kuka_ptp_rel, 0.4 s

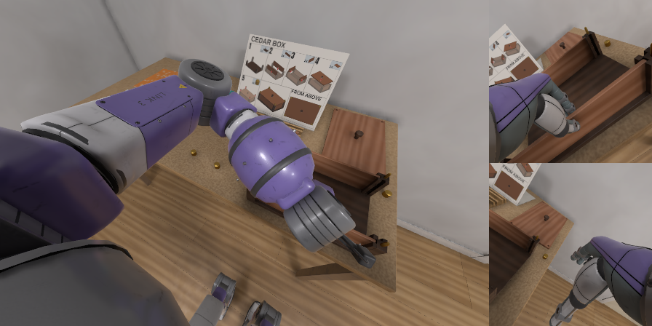R joints 96 98 -66 136 72 -64 44, 396 -332 246, 0 0 -100, 100 0 0, 96, tips 15 -12 123, 21 106 124, 4 106 125, -13 107 122. L joints 103 15 -107 129 35 -96 113, 358 -46 93, 0 0 -100, -100 10 0, 6, tips 15 -34 125, 21 -55 127, 4 -54 125, -13 -52 122. Torso joints 443. Base. Head 29 54. Camera 145 35 517, 51 28 -81, 48 -88 0

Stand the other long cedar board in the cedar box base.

L: GRIP(19.8)
L: SET_thumb({thumb_x 0.0, thumb_y 7.9, thumb_z -0.6})
L: SET_index({index_x 0.1, index_y -11.1, index_z -0.8})
L: SET_middle({middle_x -0.1, middle_y -8.8, middle_z 0.1})
L: SET_ring({ring_x -0.1, ring_y -10.4, ring_z 0.0})
